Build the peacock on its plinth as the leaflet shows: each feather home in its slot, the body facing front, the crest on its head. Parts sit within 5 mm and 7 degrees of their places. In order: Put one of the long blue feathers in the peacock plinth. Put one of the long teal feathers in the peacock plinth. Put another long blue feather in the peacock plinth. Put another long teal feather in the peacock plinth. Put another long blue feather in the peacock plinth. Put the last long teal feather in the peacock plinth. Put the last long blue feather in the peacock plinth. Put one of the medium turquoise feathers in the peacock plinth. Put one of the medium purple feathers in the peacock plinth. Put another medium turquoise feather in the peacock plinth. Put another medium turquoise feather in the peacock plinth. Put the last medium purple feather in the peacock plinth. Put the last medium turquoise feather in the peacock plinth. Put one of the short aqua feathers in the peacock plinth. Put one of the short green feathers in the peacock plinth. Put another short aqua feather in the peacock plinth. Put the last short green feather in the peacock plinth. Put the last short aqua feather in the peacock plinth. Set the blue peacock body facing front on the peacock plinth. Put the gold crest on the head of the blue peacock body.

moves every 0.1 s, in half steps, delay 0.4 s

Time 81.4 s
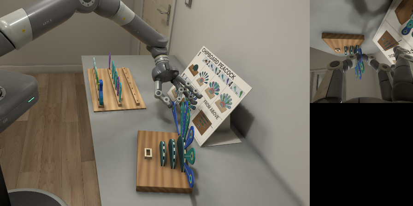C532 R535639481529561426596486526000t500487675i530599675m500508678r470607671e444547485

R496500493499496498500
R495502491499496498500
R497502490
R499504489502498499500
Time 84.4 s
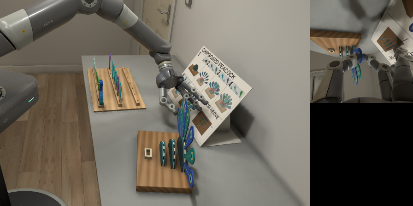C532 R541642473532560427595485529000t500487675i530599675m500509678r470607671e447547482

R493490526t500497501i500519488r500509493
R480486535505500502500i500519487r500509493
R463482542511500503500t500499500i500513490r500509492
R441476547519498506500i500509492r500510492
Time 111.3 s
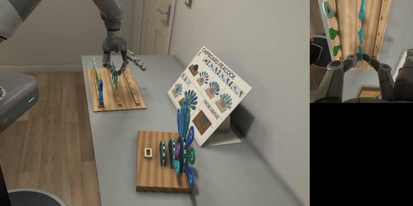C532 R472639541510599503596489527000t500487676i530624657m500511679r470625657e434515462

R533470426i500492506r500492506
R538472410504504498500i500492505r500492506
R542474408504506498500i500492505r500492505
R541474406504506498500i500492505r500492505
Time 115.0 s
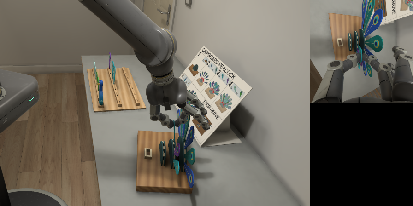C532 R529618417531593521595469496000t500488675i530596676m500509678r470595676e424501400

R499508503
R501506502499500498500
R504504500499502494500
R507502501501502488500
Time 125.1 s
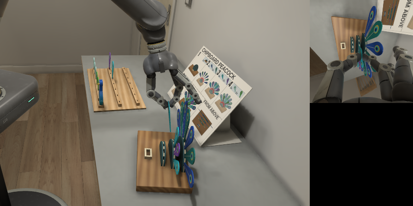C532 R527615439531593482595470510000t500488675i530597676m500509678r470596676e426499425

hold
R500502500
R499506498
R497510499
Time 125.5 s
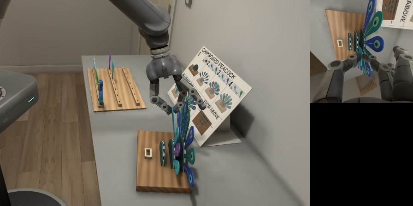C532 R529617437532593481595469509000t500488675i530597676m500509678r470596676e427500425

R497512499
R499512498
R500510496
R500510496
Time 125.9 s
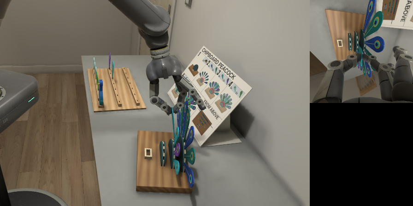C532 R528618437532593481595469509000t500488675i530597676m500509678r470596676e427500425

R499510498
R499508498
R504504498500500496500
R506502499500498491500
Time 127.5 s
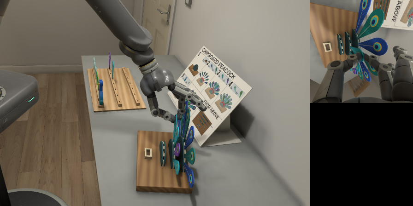C532 R532625435555582484583446514000t500489675i530597676m500511679r470596676e425499432

hold
hold
hold
hold
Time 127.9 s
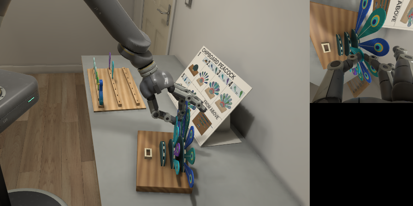C532 R532625435557581484582445514000t500489675i530597676m500511679r470596676e425499433

hold
Rt500504499m500490496
Rt500501500m500499500
R499500498t500499500m500501500
R497500499t500497500m500502500
Rt500495500m500503499
R498498501t500493500i500506497m500504498r500507497
R497486504t500493501i500516491r500516491
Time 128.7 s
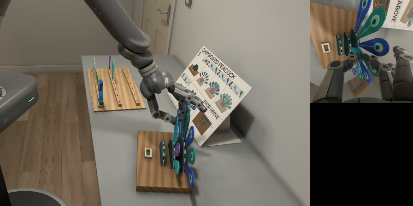C532 R532625435557581484582445514001t500489675i530597676m500513680r470596676e425499433

R494474510t500496500i500521487m500502499r500521487
R484470526501500502500t500498501i500518487r500518488
R472474546t500499500i500511491r500511491
R462484570500500504500i500508493r500507494
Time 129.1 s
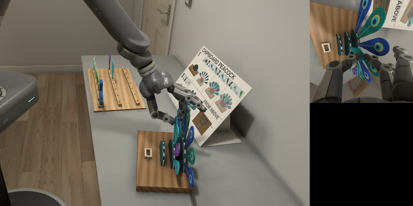C532 R532625435557581484582445514009t500484675i530600674m500516678r470600675e424499432

R457490586501498506500t500499500i500509492
R455496591502498508500r500509492
R455498591502498508500i500505496r500505496
R456500593502496508500i500503497r500505496
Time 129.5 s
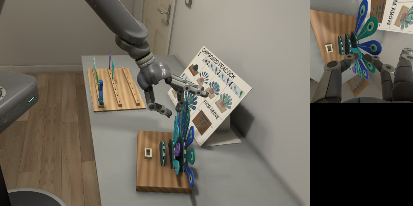C532 R527619443556581485583446514013t500481676i530617663m500518678r470618663e418496432

R455502596502496508500r500502498
R454504594503496510500i500501499
R456504593503498510500r500502498
R458504592503496510500
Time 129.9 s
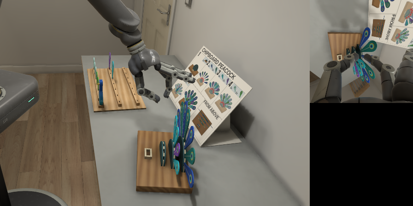C532 R517618464552584487585450515014t500480676i530624658m500518678r470623658e415496436

R457504595501496511500
R456504593501496511500
R458504592504496512500
R458506592504496512500
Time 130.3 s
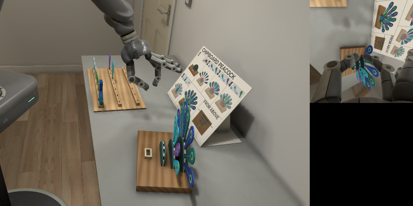C532 R507619485547588490588455516014t500480676i530625656m500518678r470622659e416497442

R459506594504496512500
R457506595504496512500
R458506592503496510500
R456506593505496509500
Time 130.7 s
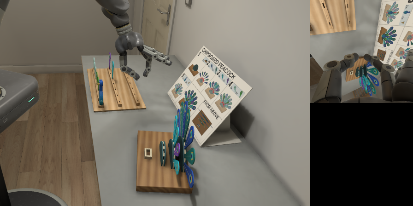C532 R498620506539592492591462518014t500480676i530625656m500518678r470623659e420501449

R457506595505496509500
R459506594504494512500
R458506592504494512500
R458508592505496509500
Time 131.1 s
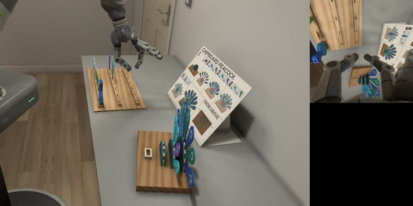C532 R488621527532595495593469520014t500480676i530625656m500518678r470623659e423506458

R456508593504496507500e514542549
R456508593502496508500
R459508594503498510500
R459510594505498509500
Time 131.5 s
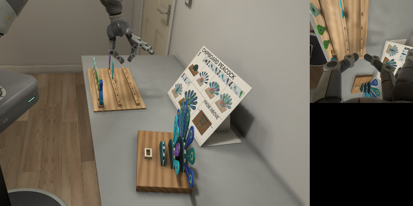C532 R480622545525597498594476522014t500480676i530625656m500518678r470623659e426512466

R458512592504496507500
R459512589503496505500
R461514588505498504500
R466516577505498504500
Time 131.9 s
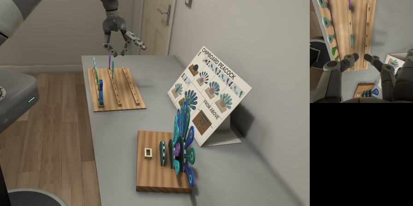C532 R469625569518598500596483524014t500480676i530625656m500518678r470623659e428526482

R471518561
R480518540
R490518523
R498510510501500502500
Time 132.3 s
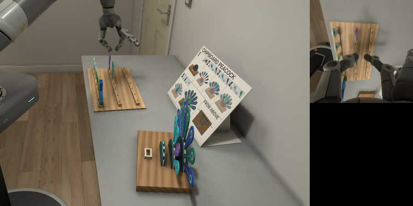C532 R460628589513599502596487526014t500480676i530625656m500518678r470623659e424540495

hold
hold
hold
hold
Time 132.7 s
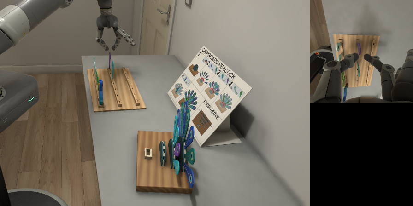C532 R456631597512599503596487526014t500480676i530625656m500518678r470623659e422547500

R500514500
R500528500
R500534500501498502500
R501530502t500503500m500496500r500502498
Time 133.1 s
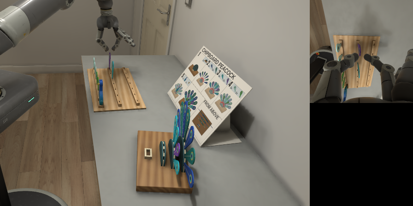C532 R456632597511599503596488526014t500480676i530625656m500518678r470623659e422548501

R500518500501500502500t500504500m500495500
R500508500t500504500
Rt500504500m500495500r500502498
Rt500504500m500495500
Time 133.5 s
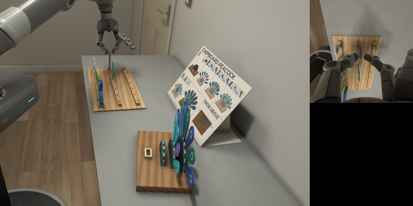C532 R456638597511599503596489527014t500480676i530625656m500517678r470623659e423550501

Rt500504500m500495500
R500496500t500504500m500495500
R500482500t500501500i500499501m500497499
R501468497t500504498i500496504m500492496r500501499
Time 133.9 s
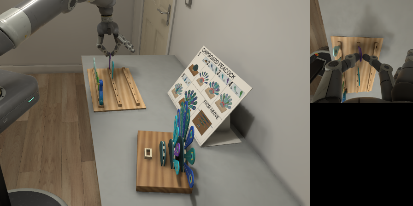C532 R456640597510599503596489527004t500485676i530625656m500512678r470622659e424551501

R510464488t500508496i500493506m500487493r500496503
R520468474497500499500t500509496i500493506m500486493r500493506
R535478450495502498500t500509496i500492506m500486494r500492506
R547486426492502497500i500492506r500494504
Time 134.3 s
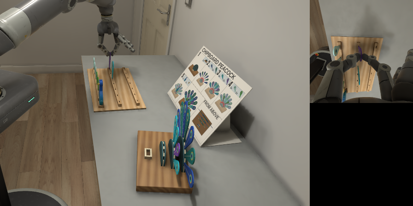C532 R456637597510599504596489527000t500486676i530625657m500510679r470622660e423549501

R552490409491502496500i500492506r500495503
R552494405491502496500i500492505r500494504
R549496404488504495500i500492505r500492505e521456450
R548496402486504496500i500492505
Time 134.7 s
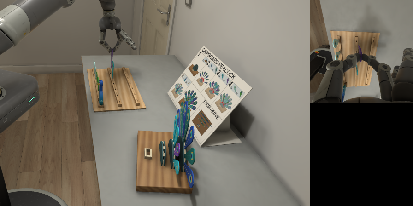C532 R461632591511599502596489527000t500487675i530618663m500508678r470614666e425544497

R548494402486504494500i500492505
R545492402486504494500
R544494402486504494500i500496502r500498501
R545494402485504492500
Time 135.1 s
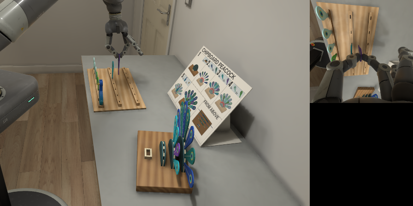C532 R473630568515599494596487525000t500487675i530607670m500508678r470605672e431530483

R544494402483504493500
R544492402483504493500i500498500r500498501
R544492402485504492500
R542492403485504492500i500497501
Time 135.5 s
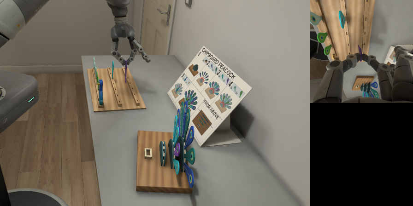C532 R484629546519597484596485524000t500487675i530600675m500508678r470602674e432521474

R543492401483506493500i500497501r500498501
R543492401483506493500
R544492402485504492500
R544492402485504492500
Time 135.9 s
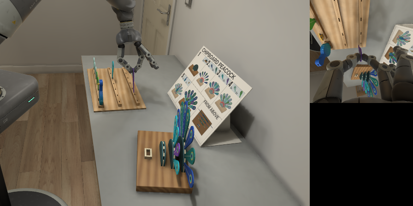C532 R493627523524593472596482523000t500487675i530597675m500508678r470600674e431516467

R546492403485504492500
R547492405487504493500
R548494402487504493500
R548494402487502493500
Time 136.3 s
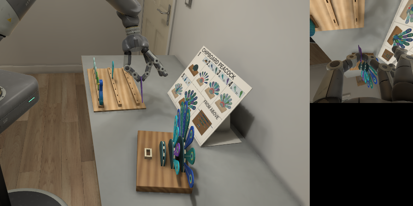C532 R503626501528588461595479522000t500487675i530595676m500508678r470599675e431513462

R550494406488502495500
R550496410491502496500e518500475
R547500421494502497500
R543504435494502497500
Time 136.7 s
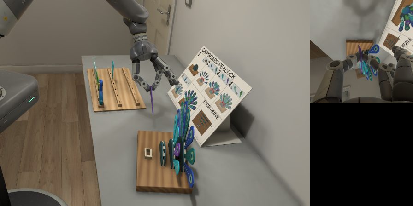C532 R514624479531582452595477521000t500487675i530594676m500508678r470599675e432511457

R529506456
R518508475
R509506486499500498500
R502502495
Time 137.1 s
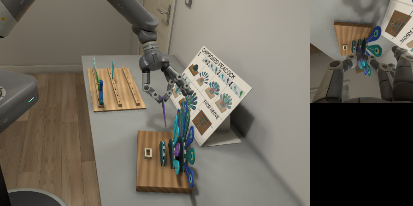C532 R525623460532578446595475521000t500487675i530594676m500508678r470599675e436512453

hold
hold
hold
hold
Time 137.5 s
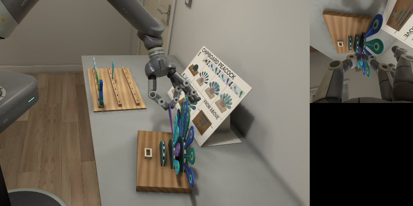C532 R528625455532577445595475521000t500487675i530594676m500508678r470599675e438513452

hold
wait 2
R499502498
R497506495
R498508492
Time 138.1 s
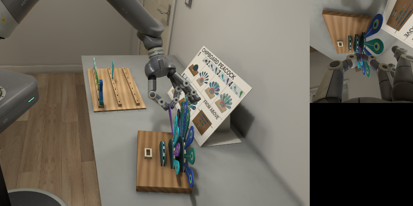C532 R528625455533577445594475521000t500487675i530594676m500508678r470599675e438513452

R501508493
R501508493
R501508493
R499508494
R499508494
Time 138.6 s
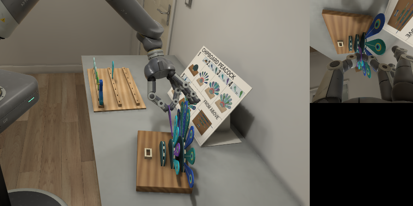C532 R528626454533577445594475521000t500487675i530594676m500508678r470599675e438513452

R500506496
R505504497501496497500
R508502498501494493500
R508500498500492487500
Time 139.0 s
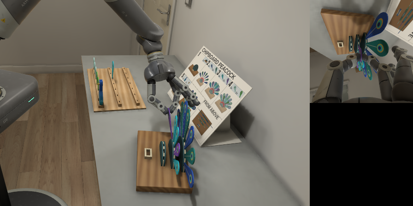C532 R528628452533577445594475521000t500487675i530594676m500508678r470599675e439513452

R506502499501488484500
R505504497501486481500
R506506495501486481500
R506506495501488484500
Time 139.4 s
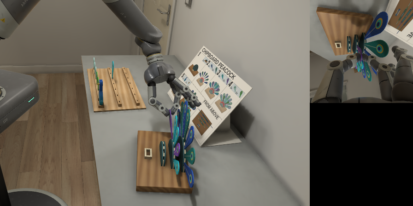C532 R530629452539575446592470525000t500487675i530594676m500508678r470599675e438512452

R506506495501494488500
R504508495501496493500
R503510494500496496500
R503508494
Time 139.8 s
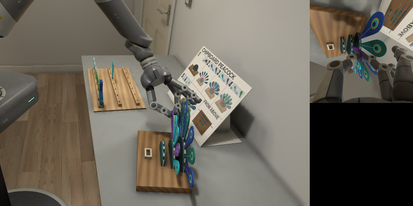C532 R531630451552570451585459532000t500488675i530594676m500509678r470599675e435511453

R503504496499498498500
hold
hold
Rt500504499m500490496
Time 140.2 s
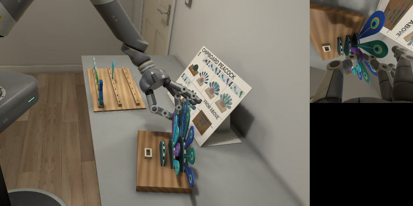C532 R532632450557567453582455535000t500488675i530594676m500510679r470599675e434511454

R500502496t500501500m500498500
R498502496t500499500m500501500
Rt500497500m500502499
R498500496t500495500m500502499
R497498499t500493500i500506498m500506499r500505497
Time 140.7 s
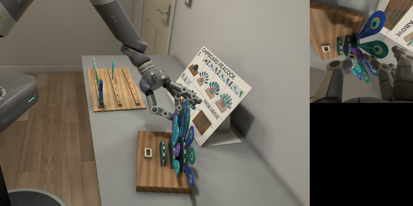C532 R532632450558567453582455536000t500488675i530594676m500511679r470599675e434511454

R496488509t500493501i500517491m500505499r500515491
R494478523t500496501i500520489m500503499r500520487
R483474541504500503500t500499501i500518489r500518487
R470476554505500504500t500500501i500515489r500511491
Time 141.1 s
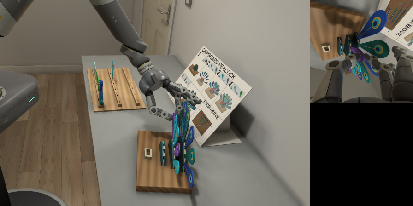C532 R532632449558567453582454535007t500484675i530596676m500515679r470599675e434511454

R457482572505500506500i500510492r500507494
R450488585507498510500r500505496
R448492591510498511500i500503497
R447494589511500512500
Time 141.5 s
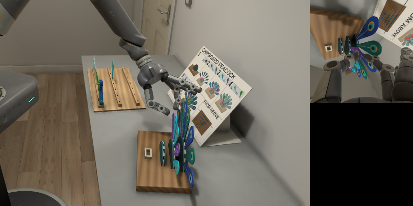C532 R528627458557569454582455535013t500481676i530618663m500517678r470620661e430508454

R447496589512498514500i500501499
R448498591514498513500i500504496
R448498591515498515500
R448500591516498517500i500504496
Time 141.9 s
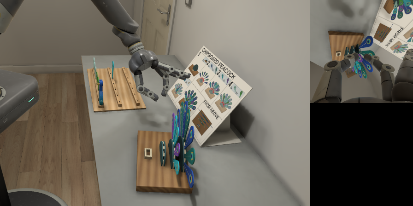C532 R516625477552576460585459533013t500481676i530622659m500517678r470625657e426506456

R450500590516498517500
R449500588516498517500
R448500591517498516500i500504496
R448502591517498516500
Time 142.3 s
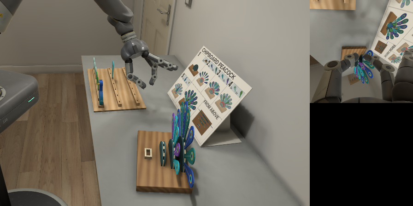C532 R504625498544585470589465530013t500481676i530622659m500517678r470625657e425507458

R449502588516498517500
R449502588515498515500
R450502590516496514500
R450504590515498515500
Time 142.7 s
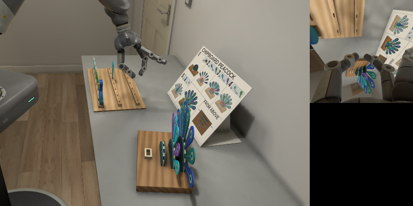C532 R492625519534592481592472528013t500481676i530622659m500517678r470625657e425508461

R450504590514498513500
R448508591514498513500
R447508589513498511500
R452510584512498510500e512532532
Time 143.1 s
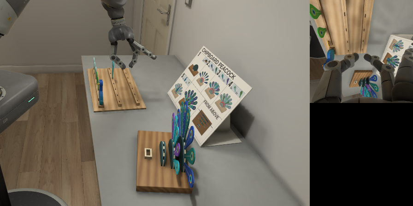C532 R481625539523597491594480527013t500481676i530622659m500517678r470625657e427513466

R458514574509498509500
R466516561507498505500
R476518540505500502500
R486518521
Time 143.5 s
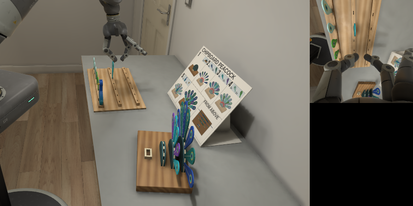C532 R469627559515599500595486527013t500481676i530622659m500517678r470625657e429519473

R497510506503500501500
R501502502
hold
hold
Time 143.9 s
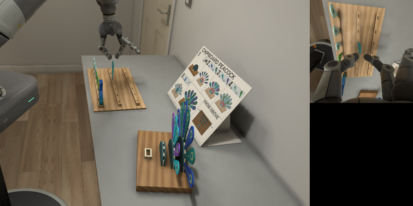C532 R463631569512599503596487527013t500481676i530622659m500517678r470625657e429524479

R502514499498500501500
R503528501499500503500
R503534501499500503500
R502530499499500503500t500505500i500503497m500496500
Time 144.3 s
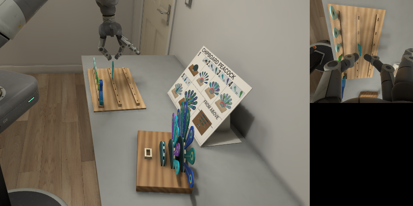C532 R463632569512599504596487527013t500481676i530622659m500517678r470625657e430524479

R500520500t500506500m500495500
R500508500
R500502500t500506500i500503497m500495500
Rt500506500m500495500
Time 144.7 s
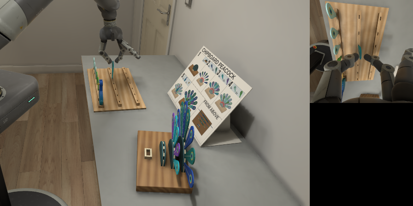C532 R464638569510599502596490527012t500481676i530622659m500517678r470625657e432528481

Rm500495500
R500496500t500502499m500497499
R499482498t500505497i500502498m500491496r500498502
R501468497t500508495i500498502m500486493r500494505
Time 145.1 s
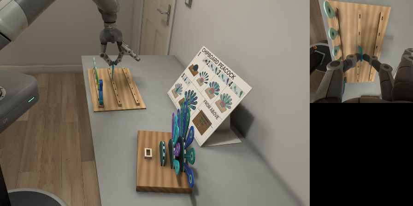C532 R464640569510599503596490527001t500488676i530621660m500512678r470625657e432529482

R508460489497500499500t500509495i500494505m500485493r500491508
R515462476495502498500t500510496i500492506r500491507
R531472452492502497500i500492506r500492506
R546482428486502496500i500494504r500492506
